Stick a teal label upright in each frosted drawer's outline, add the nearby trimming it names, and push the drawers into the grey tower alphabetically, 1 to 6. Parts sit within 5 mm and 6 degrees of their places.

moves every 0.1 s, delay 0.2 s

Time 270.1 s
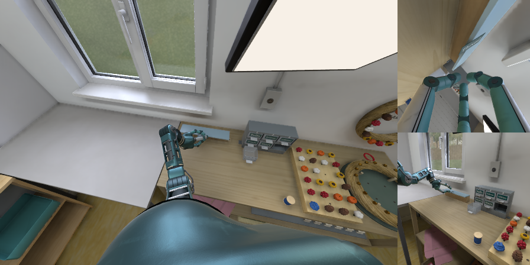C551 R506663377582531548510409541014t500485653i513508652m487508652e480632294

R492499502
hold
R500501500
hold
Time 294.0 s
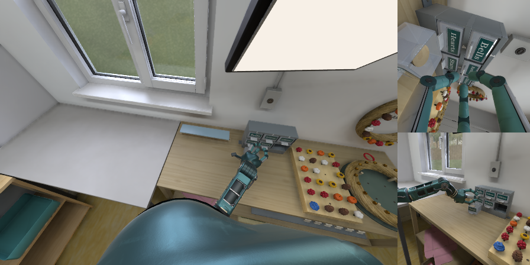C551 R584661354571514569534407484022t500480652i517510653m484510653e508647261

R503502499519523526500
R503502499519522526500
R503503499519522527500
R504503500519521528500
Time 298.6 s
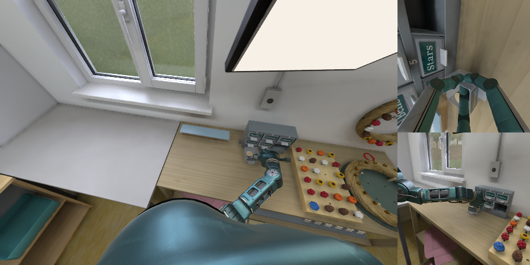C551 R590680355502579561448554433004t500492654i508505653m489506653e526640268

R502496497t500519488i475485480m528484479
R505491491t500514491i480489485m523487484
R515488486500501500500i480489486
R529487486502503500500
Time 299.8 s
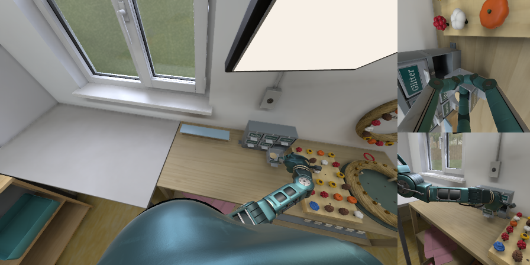C551 R622672345512574567440559446000t500493651i506503652m491505653e547629269

R511497506
hold
R500499501
hold
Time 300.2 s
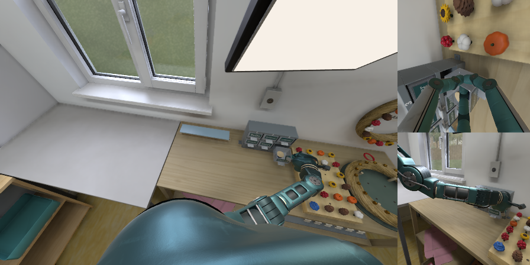C551 R629671346513573567438559447000t500493651i506503652m491505653e552623272

hold
hold
hold
R500499500e499505499
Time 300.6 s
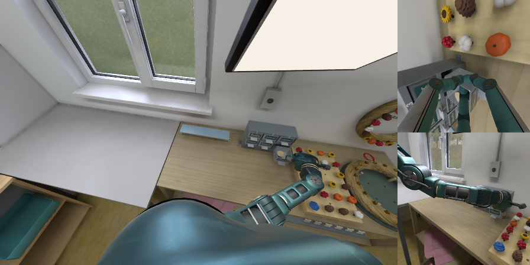C551 R629670347513573567439559447000t500493651i506503652m491505653e552623272

Re498511499
Re497514498
Re497514499
R500500500
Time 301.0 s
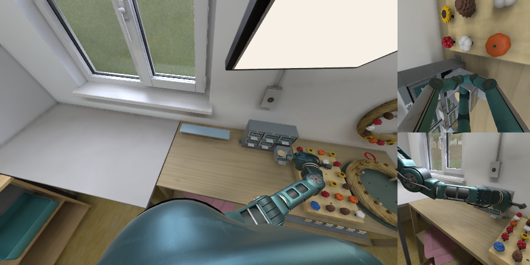C551 R629668347513574566439559447000t500493651i506503652m491505653e552624272

hold
hold
hold
hold
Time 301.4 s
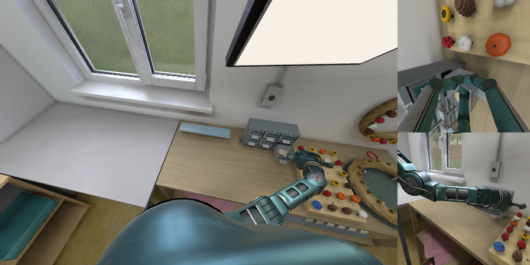C551 R629666347513574567439559447000t500493651i506503652m491505653e551624271

R500498500e499505499
Re499508499
R500500500
Re499507499
hold
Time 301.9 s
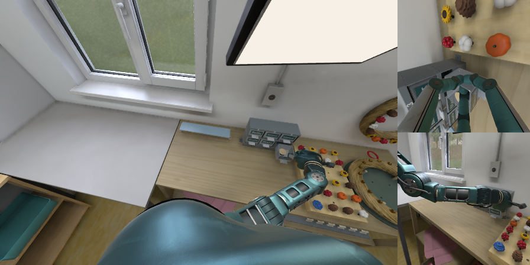C551 R629664347513574567439559447000t500493651i506503652m491505653e551624271

hold
hold
hold
hold
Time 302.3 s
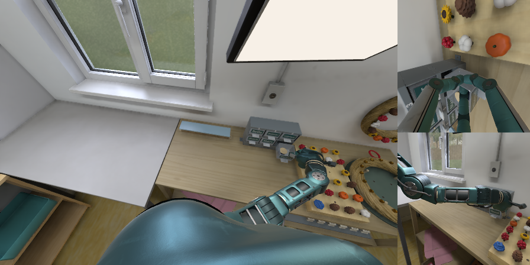C551 R629663347513574567439559447000t500493651i506503652m491505653e551624271

R499502501502499501500
R499503502504497503500
R500502503504497503500
R502500504
R501500505
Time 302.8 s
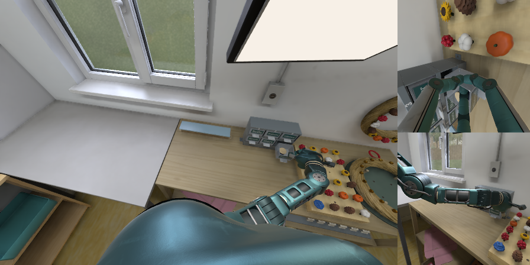C551 R629663347510572569439559448000t500493651i506503652m491505653e552623271

R500499506
R500501505
R501501504
R501500505499500500500
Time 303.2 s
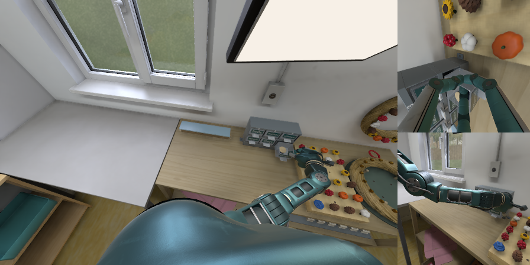C551 R629664350509571570439559448000t500493651i506503652m491505653e555620273

R501498506498500500500
R501498506497500501500
R501498505497500501500
R501497505497500500500
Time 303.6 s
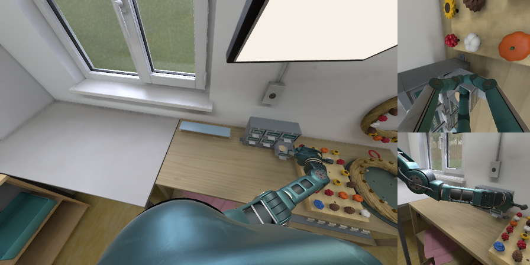C551 R630664352509572569438558447000t500493651i506503652m491505653e556618275

R501498505497500501500
R501498505498500501500
R501497506498500500500
R500498506498500500500
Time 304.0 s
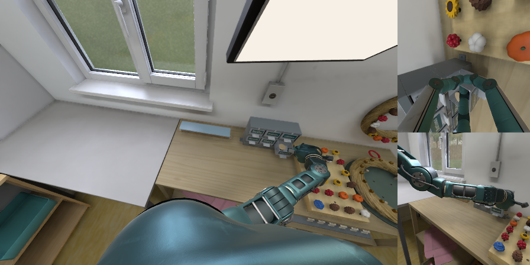C551 R630663354508575565438555444000t500493651i506503652m491505653e557615277

R501498506498500501500
R502498505498500501500
R501499505498500500500
R500499503499500500500
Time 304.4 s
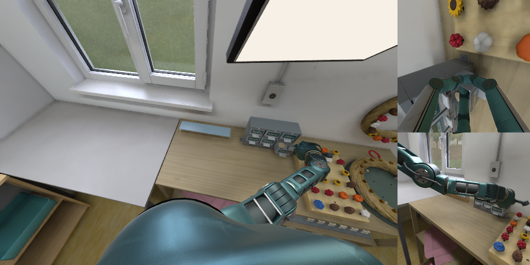C551 R631662356507577563437553442000t500493651i506503652m491505653e559611280

hold
hold
Ri474485479m529483477
Rt500512492i483490487m521488485
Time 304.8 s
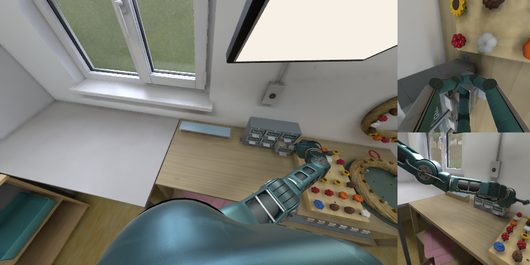C551 R631662357507578562437552442000t500493651i506503652m491505653e559610281

R500500500t500500499i497499497m506497496
Rt500493501i506504500m497502499
Rt500493501i507504501m497502499
Rt500493501i507504501m497502499
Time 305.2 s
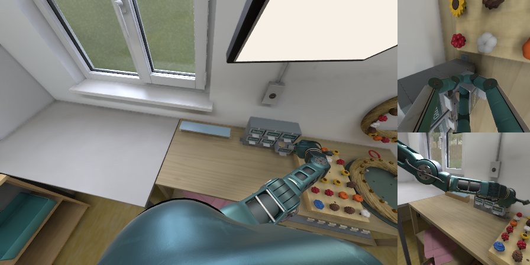C551 R631662358507578562437552442002t500492651i507504651m490506653e559610281

Rt500497501i505503501m498501500
Ri501501500m499500500
R500497499
R499490496t500501500i499499500
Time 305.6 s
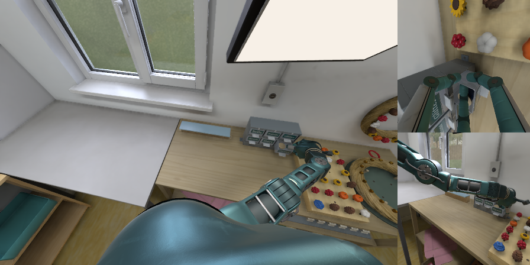C551 R631662358507578562437552442014t500485652i514508652m487507652e560610281

R495485490502502501500
R488487482506507505500
R482493476511512509500
R478500474515516512500
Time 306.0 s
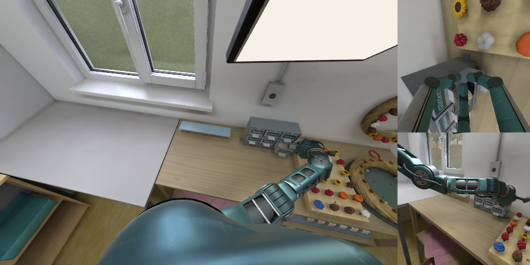C551 R629657354508576565434552446013t500486653i513507652m487507652e554619276

R478507477516518513500
R483518487516517513500
R488525496514515511500
R492524501510510508500
